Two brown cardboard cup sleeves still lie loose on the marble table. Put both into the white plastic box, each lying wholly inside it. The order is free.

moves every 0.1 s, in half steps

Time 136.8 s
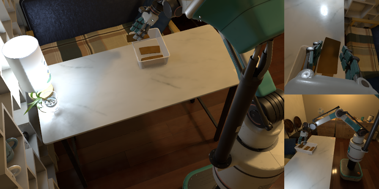C550 R486751581437577486479501598068e574657489

R579540547501518498500
R556544532500514500500
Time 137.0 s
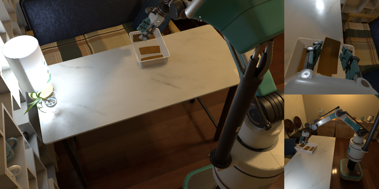C550 R494756585437577490485501599068e578658491

R536540518502508501500
R520526510503504499500
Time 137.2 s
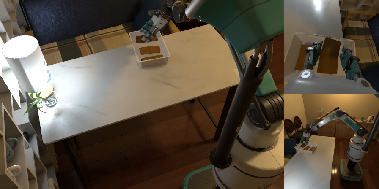C550 R497761587436576492488500599068e579659493

R511514504501502498500
R506504500
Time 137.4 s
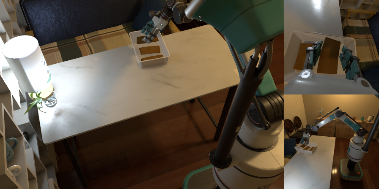C550 R498762587436577492488500599068e579660494

hold
hold
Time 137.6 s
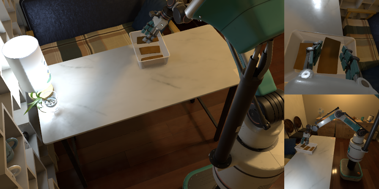C550 R498762588437577492488500599068e579660494

R503520499
R503546499
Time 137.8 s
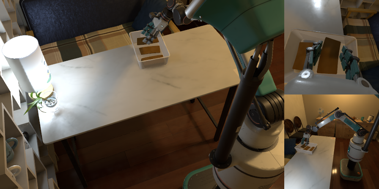C550 R498766587437577492488500599068e579661494

R502566501
R503572499
